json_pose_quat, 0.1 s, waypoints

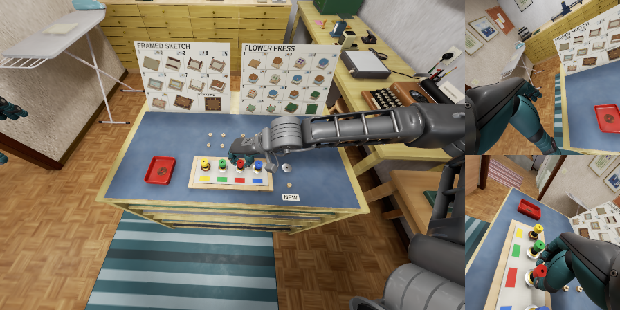R 460 -166 942, 0 0 -100, 76 65 0, 20, tips 15 28 125, 24 63 126, 6 63 125, -10 40 65. L 560 272 1212, 0 0 -100, -100 0 0, 96, tips 15 12 123, 21 -106 124, 4 -106 125, -13 -107 122. Base. Head -24 58. Camera 223 -28 1431, 49 -22 -85, -41 -91 0
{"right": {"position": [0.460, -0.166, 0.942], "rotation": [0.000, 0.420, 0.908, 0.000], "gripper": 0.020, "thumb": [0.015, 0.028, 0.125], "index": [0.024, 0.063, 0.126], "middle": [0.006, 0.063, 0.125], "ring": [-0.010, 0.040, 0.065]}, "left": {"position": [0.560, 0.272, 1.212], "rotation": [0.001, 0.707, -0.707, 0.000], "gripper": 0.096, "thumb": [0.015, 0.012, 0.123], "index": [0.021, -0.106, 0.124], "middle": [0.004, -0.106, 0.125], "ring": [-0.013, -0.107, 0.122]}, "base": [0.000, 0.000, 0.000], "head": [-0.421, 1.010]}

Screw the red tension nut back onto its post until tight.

{"right": {"position": [0.461, -0.167, 0.942], "rotation": [0.000, 0.455, 0.891, 0.000], "gripper": 0.005, "thumb": [0.017, 0.051, 0.117], "index": [0.022, 0.053, 0.122], "middle": [0.006, 0.054, 0.121], "ring": [-0.010, 0.040, 0.061]}, "left": {"position": [0.560, 0.272, 1.213]}, "head": [-0.415, 1.008]}
